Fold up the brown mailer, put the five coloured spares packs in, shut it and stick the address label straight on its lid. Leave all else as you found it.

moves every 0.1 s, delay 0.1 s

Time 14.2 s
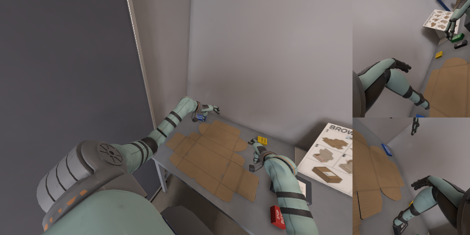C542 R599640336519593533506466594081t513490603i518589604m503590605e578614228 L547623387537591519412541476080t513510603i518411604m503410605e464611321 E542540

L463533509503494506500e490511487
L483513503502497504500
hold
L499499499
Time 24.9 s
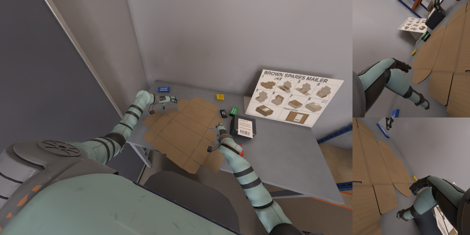C554 R559652332517593532504467594060t513503604i518576605m504576605e580622227 L488650385527593527412535468080t513510603i518411604m503410605e435612299 E522552

R500514498 L500517499
R500507498 L500508498
hold
Rt502498500
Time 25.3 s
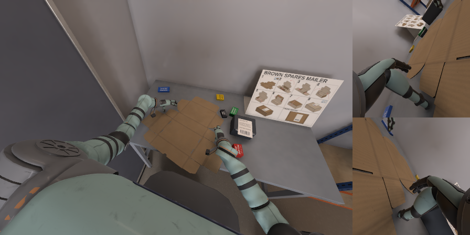C554 R559658332519593533502466594058t511505604i518576605m504576605e579622227 L488658387526592528412535468080t512510603i518411604m503410605e438612301 E522552

R502503501501500500500 L501501500
Rt503497500
Rt503497500 Lt502501500
L500500499t502501500
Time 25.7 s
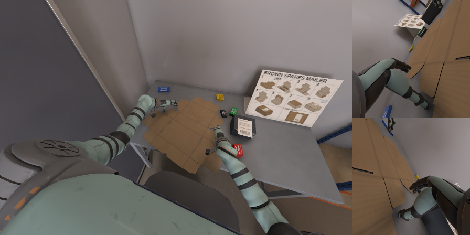C553 R559658332519593533502466594059t511505604i518576605m504576605e579622228 L488658387525593528412534468080t512510603i518411604m503410605e439612301 E522552

R499503499t504496501 L501500494
R496502499 L501499488t502502500
R494501498 L497499484500497499500t503502500
R494500498t507495500 L491499481500494499500
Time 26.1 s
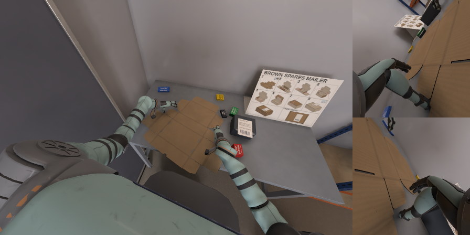C554 R558658332519593532502467594058t508505605i518576605m504576605e578622227 L488658384525593528412534467080t512510603i518411604m503410605e437613298 E522552

R495500497501498501500t510494500 L488499479500494499500t503501500
R497500496501496501500t510494500 L488499480500494499500t503501500
R498500496501494501500t510494500e514496499 L488499480500494500500e494510473
R499501496501494500500t509494499e515495500 L489499479500494500500e495510472
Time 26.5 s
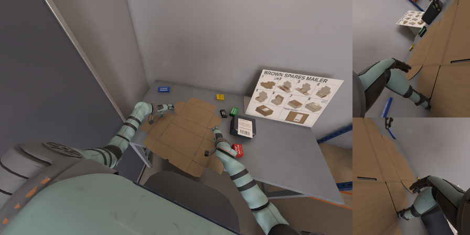C554 R556658331517593534498466594059t511505605i518576605m504576605e579622226 L483658375523593530415534459080t513510603i518411604m503410605e432618287 E522552

R499501496500494501500e513496499 L490499480500493500500
R498501496500493501500t508493499 L489499480500493500500t501501500
R498501496501494501500t507492499 L489499479500494499500
R498501496500494501500t506491499 L489500479500494499500t500501500
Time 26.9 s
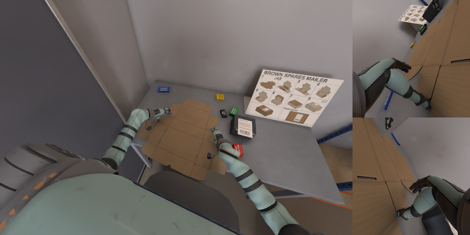C554 R555658330514592536488466593058t514505604i518576605m504576605e585620227 L477657367519593532420534451080t514511603i518411604m503410605e429622275 E522552

R497501496500493501500 L489500479500493500500
R497501496500494500500t504491499 L489500479500493500500
R497501496500494500500 L490499478500494500500
R496501496500493501500t503490500 L491497479500495500500
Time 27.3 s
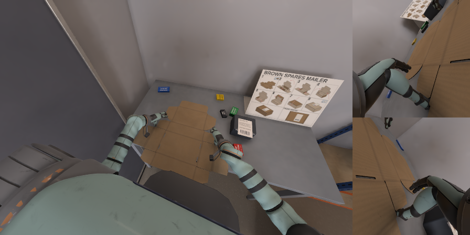C554 R554658329511592537479466592059t515504604i518576605m504576605e590618227 L473658358516593534425534443080t513510603i518411604m503410605e428624263 E522552

R496501496500494501500t503491500 L495487487e502501485
R497499496500494501500t503490499 L500478493500501500500
R501491498499497504500t504490499 L508482481500507501500t499500500
R504482501497502508500 L516490464500512502500
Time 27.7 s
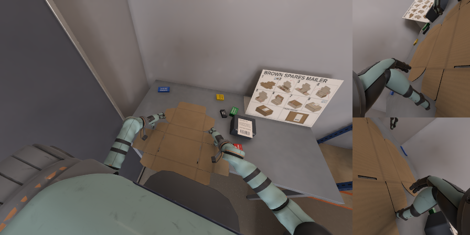C554 R553658328506593537471466590063t515500605i518576605m504576605e594615228 L471652352515593534426534442080t514511603i518411604m503410605e428624256 E522552

R505480502494506514500t498501500 L519494455500514502500
R504484502491508520500t496506500 L519496453500515502500e492496476
R503488501489509524500t496507500 L519497454500515502500
R503490501489510527500 L520497455499514502500
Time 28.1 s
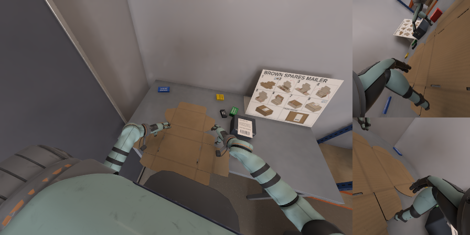C554 R554651329486595527488472595064t514499604i518576605m504576605e599612231 L480650333518593532414531459080t513511603i518411604m503410605e424623247 E522552

R503491501488510527500e511491504 L520497454499515502500
R503493500487510527500e511490504 L519497454499515502500
R503493500488510527500 L519497454499515502500
R503492500488511527500 L519497454499515502500e497495484
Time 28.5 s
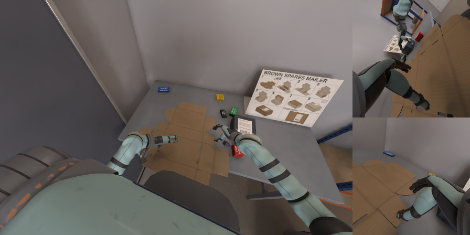C554 R554648329451586514511490599061t513502604i518576605m504576605e603609232 L488649313521594527406527478080t512511603i518411604m503410605e420620238 E522552

R502493499488511528500 L518501457499514502500
R502494499488510527500 L516507463500512502500
R502494500488510527500 L510516477500508501500
R502494499487510527500 L503522491
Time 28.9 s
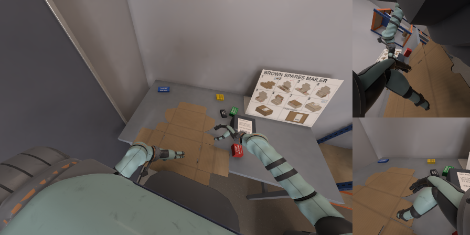C554 R554644329421561511526517595061t513503604i518576605m504576605e605607232 L496651297522595523403524496080t512511603i518411604m503410605e420618231 E522552

R501494499487510527500 L500514498
R500495499489510526500 L500504499
R500496499493506516500
R500497499498502505500
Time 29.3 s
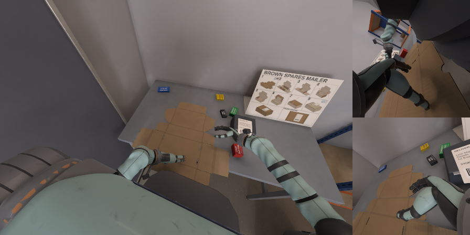C554 R554642329406529515528544585061t513503604i518576605m504576605e605608231 L496656295523595522403524497080t512511603i518411604m503410605e419618230 E522552

hold
hold
L500502500500501500500
L500506500500502500500e501501502
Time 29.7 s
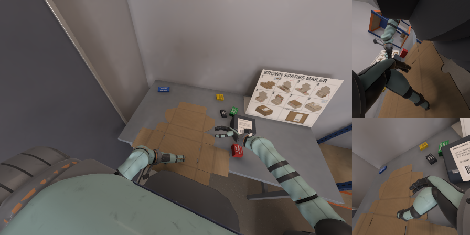C554 R554641329405528516527545585061t513503604i518576605m504576605e605608230 L496657296523595522403524497080t512511603i518411604m503410605e419618230 E522552

L500506500
L500505500
L500505499t500499500
L499505499
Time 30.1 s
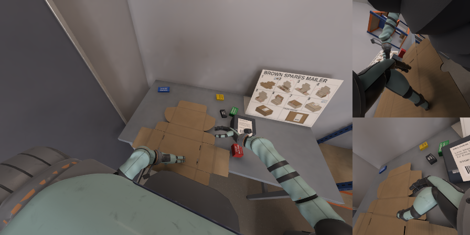C554 R554641329405528516527545585061t513503604i518576605m504576605e604608231 L496660296523595522403524499080t512511603i518411604m503410605e420618231 E522552

L499504500
L500504500t501499501
hold
hold
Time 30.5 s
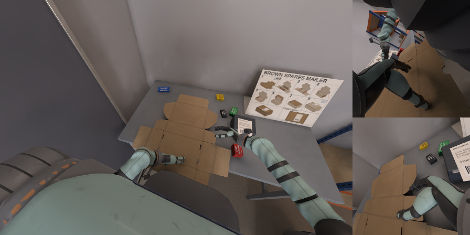C554 R554641329405528516527545585061t513503604i518576605m504576605e605608230 L496662296523595522403524499080t512511603i518411604m503410605e420618231 E522552

hold
Lt502499501
R499505501499502502500
R497516504498504505500
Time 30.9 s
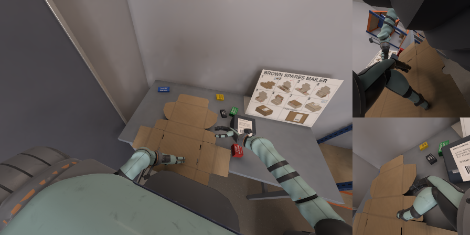C554 R554642329405527516527545585061t513503604i518576605m504576605e605608230 L496662296523595522403524499080t512511603i518411604m503410605e420618231 E522552

R495522506498505508500 L500500500
R493522507498505508500 Lt502498501
R489515508498504507500
R485507508498501506500
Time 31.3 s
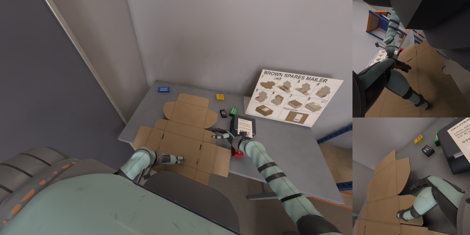C554 R551651332404517522527551581061t513503604i518576605m504576605e597613232 L496662296523595522403524499080t513511603i518411604m503410605e420618231 E522552

R483502508497498505500
R483499508497497504500
R486501506498498503500
R491504503499499502500
